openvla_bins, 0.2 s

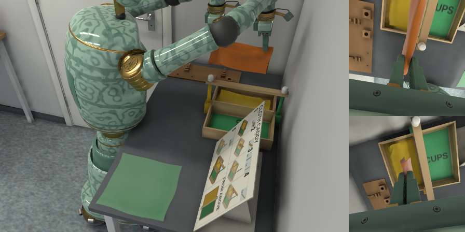R 364 -276 1254, 16 77 62, -31 63 -71, 3. L 175 -316 1301, 8 76 64, -31 63 -71, 11. Base. Camera 971, 0 -75 -66

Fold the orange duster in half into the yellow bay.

128 128 128 128 128 128 13 128 128 128 128 128 128 13 134 129 128
